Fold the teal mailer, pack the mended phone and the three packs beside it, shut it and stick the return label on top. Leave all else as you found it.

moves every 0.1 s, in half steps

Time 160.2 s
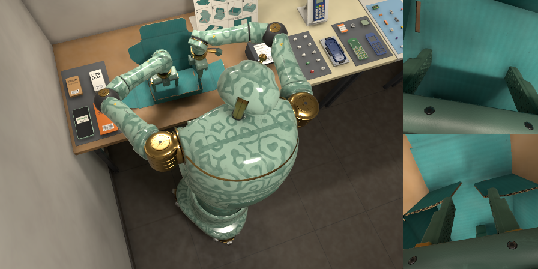C568 R509793444501600498531498405043e578721442 L470810432499600501595501532095e425741378

R501520504502500501500
R501524504504502501497
R501528504
R501528502498500499493 L498520499
R501530502 L495502497498502501500
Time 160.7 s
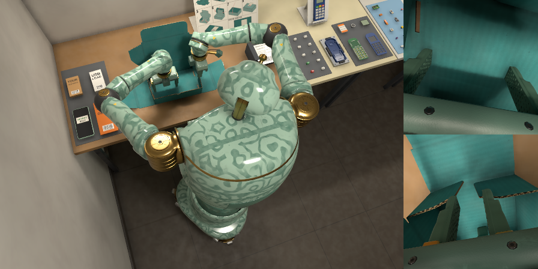C568 R509794444500600500530500405031e579721442 L470810432499600501595501532095e425741378

R498528501498500499494 L491478496499502498465
R498530501498500499500 L479444493501502498500
R500528500498500499494 L468416490501502498460
R500528500 L459408489502500493463
L452412487502500487463
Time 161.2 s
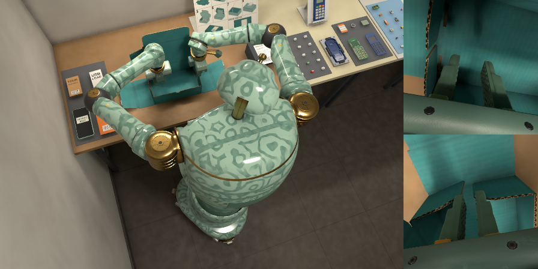C568 R509796444501600498530498405014e578722442 L464794430503600502595497531022e418733372

L432438480501500489500
L414470475500500492495
L402494470500500494500
L397502469
L399506469499500498500
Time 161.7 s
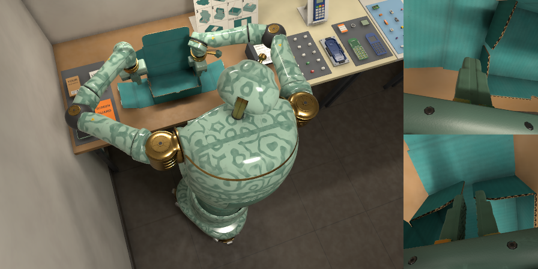C568 R509796444501600498530498405014e578722442 L443786423510599504595489531000e408729354

L397508469
L399516469499500498500
L407528473
L432550480
L457574488
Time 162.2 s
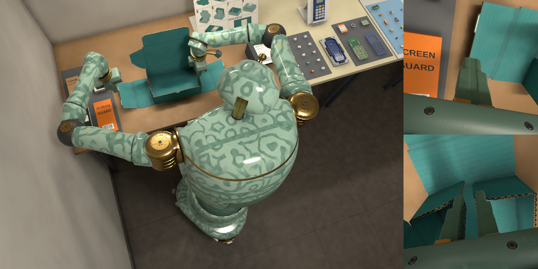C568 R509796444501600498530498405014e578722442 L417791415512599504594487531000e404731341

L482586497
L498582501
L503552503
L501520502
hold
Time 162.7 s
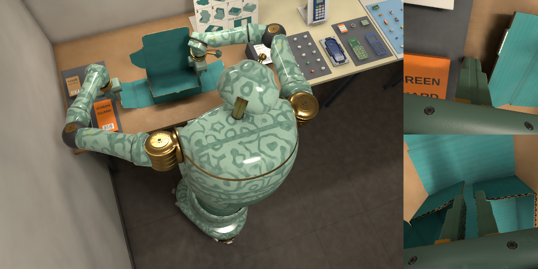C568 R509796444501600498530498405014e578722442 L414808414512599503594488531000e405737342

hold
L512500505501500502500
R500522500 L523494508
L530476510501500498500
R500524500 L535460513502500493510
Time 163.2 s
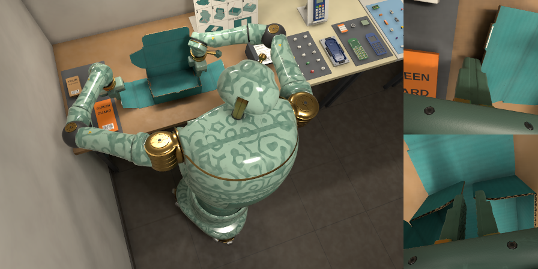C568 R508796444501600498530498405014e578722442 L418806415511599504595488530000e405737342

L539458514504500484506
L544462516505500476520
L542468517509500472500
L542466517511500468540
L551476519511500466530
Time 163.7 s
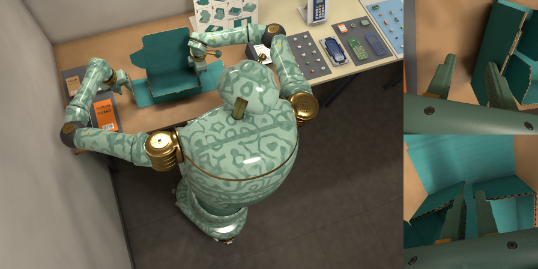C568 R508796444501600498530498405014e578723442 L428795418531594511590467529053e404735341

L561488522511500466519
L567500524510500468500
L567506524509498474504
L567506522508498483500
L565504523508496493492
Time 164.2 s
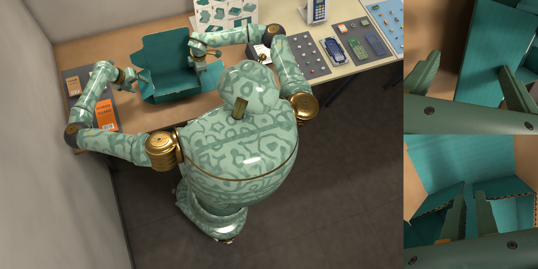C568 R508796444501600498530498405014e578723442 L446794424554582519578443525075e406740343

L562502526512490507500
L554502528514488519490e502494514
L529506521515488529500
L504512513512490534492
L493516510510490535500
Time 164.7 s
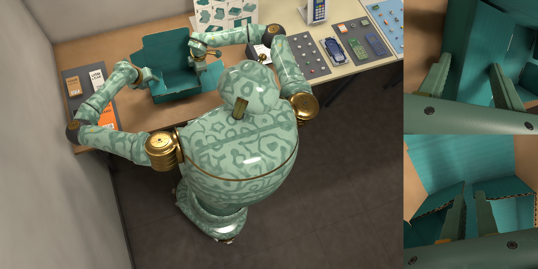C568 R508796444501600498530498405014e578723442 L456795429535587534585455527050e407739346

L491516511510490535493
L491518511512492534500
L491518511512494536493
L490520509512494536500
L491520511512494534493
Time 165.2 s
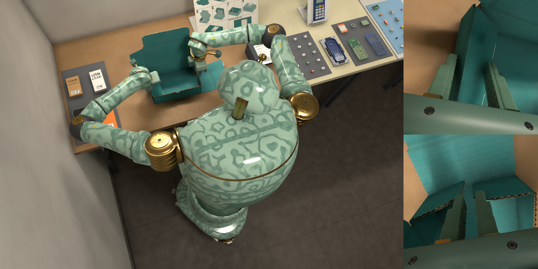C568 R508796444501600498530498405014e578723442 L454799431503589545594482530036e408741351

L488518510510496528494
L490516509511498522496
L488518510512498519500
L486520508509498518495
L485518504505500511500
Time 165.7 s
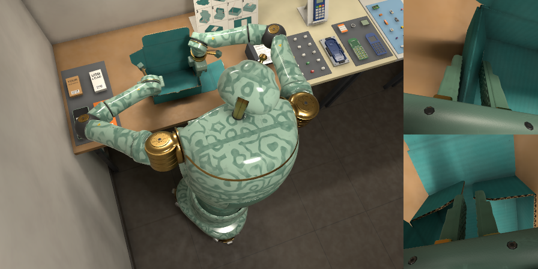C568 R508796444501600498530498405014e578723442 L453803433484582555595498531022e411745353

L486516502501500504490
L487512499499498502492
L492508502498500501497
L494506502498500501492
L494506502498498501486
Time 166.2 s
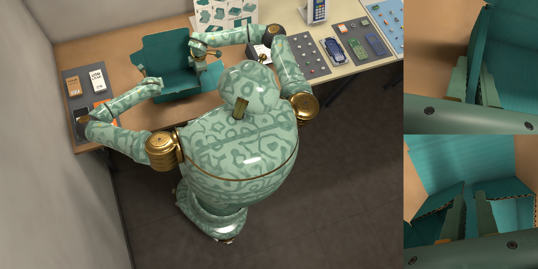C568 R509796444501600498530498405014e578723442 L451804433483581556595499530011e411746353

L496504501
L497504503498500501500
hold
hold
hold
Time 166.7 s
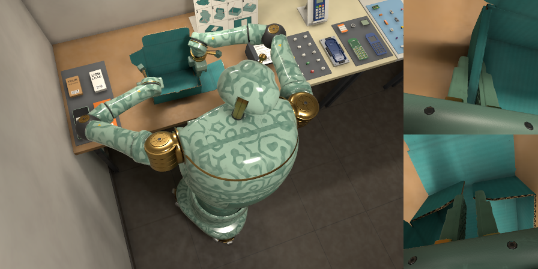C568 R508796444501600498530498405014e578723442 L451804433482582555595501530008e411746353

L499508502499498498507
L499514502
L498520501499500498507
L498524501
L498528501498498499507
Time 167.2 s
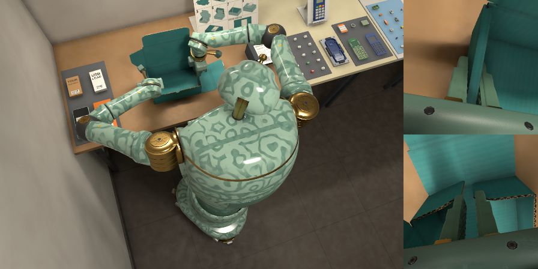C568 R508796444501600498530498405014e578723442 L451805433482581556595500530009e411747353

L500530500
L500532500
L500534500
hold
L499530502500500500507
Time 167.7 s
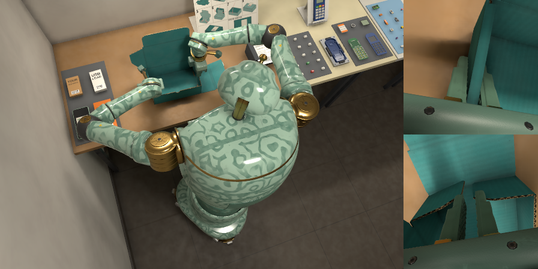C568 R509796444501600499530498405014e578723442 L451807433482582554595500531010e411747353

L499526502502500499500
hold
R502518499498496499500
R506490498498490501500 L499520502
R512464499500482500500 L499514502
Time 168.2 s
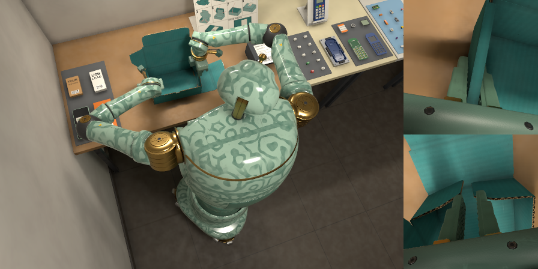C568 R510794444501600498534498406016e579722442 L451807433482583554595500531009e411747353

R516462497500472500500
R521474500500466500496
R525488501500464500500
R525492501501464502500
R523492500501462502500
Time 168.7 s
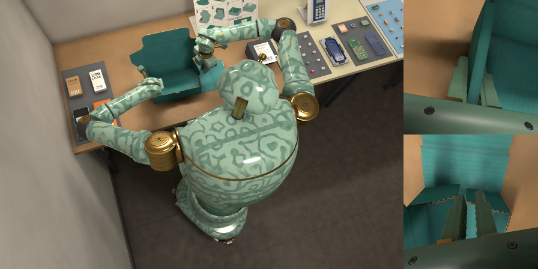C568 R516788443500600500563500422012e585716443 L451807433483583554595500531009e411747353

R525494499500464500497
R525496501500464500500
R524496505501464502500
R523496508501464502500
R524496505501464502500
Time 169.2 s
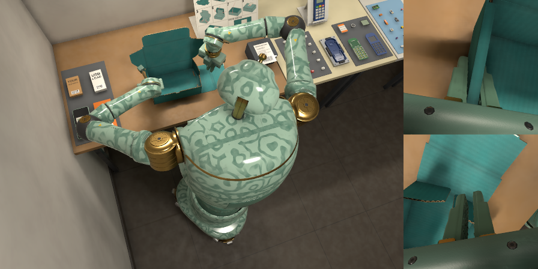C568 R523786444499600501585501448009e592713443 L451807433483583554595500531009e411747353

R525498507501464502500
R524500512501464504503
R525502514499464504503
R525502514499464504495
R523502516501466504500
